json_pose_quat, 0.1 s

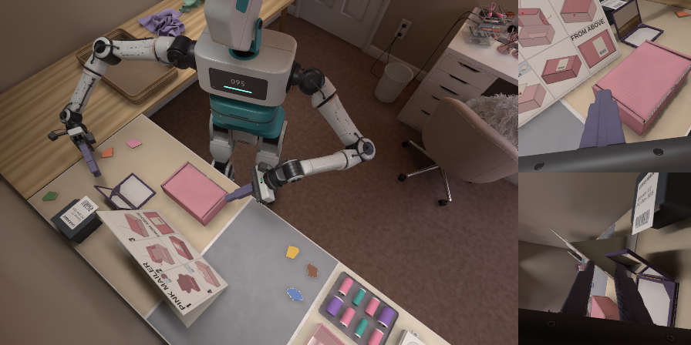R 482 -467 144, 69 70 -18, -7 -18 -98, 30. L 465 58 175, 33 -75 -57, -91 -41 0, 0. Base. Camera 852 210 1132, -47 -7 -88, -24 97 6
{"right": {"position": [0.482, -0.467, 0.144], "rotation": [0.584, -0.720, 0.265, -0.265], "gripper": 0.030}, "left": {"position": [0.465, 0.058, 0.175], "rotation": [0.251, 0.745, -0.482, 0.387], "gripper": 0.000}, "base": [0.000, 0.000, 0.000]}

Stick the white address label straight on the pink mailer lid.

{"right": {"position": [0.494, -0.495, 0.131], "rotation": [0.604, -0.683, 0.327, -0.248]}}
